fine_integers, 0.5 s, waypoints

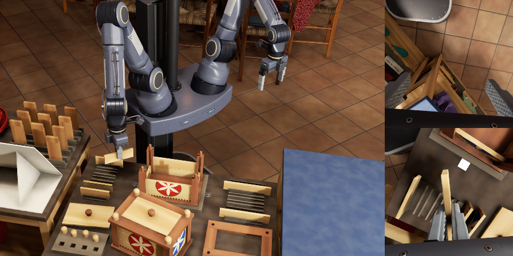R 202 -429 142, 0 0 -100, 97 -24 0, 7. L 332 240 282, 0 0 -100, 0 100 0, 110. Base. Camera 1396 -1118 1350, -59 52 -62, 63 77 4
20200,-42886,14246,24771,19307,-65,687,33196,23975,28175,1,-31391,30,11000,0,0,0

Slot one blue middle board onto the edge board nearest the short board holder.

26824,-37631,20402,16061,27032,17,0,33233,24025,28156,-6,-31386,43,11000,2,-25,9
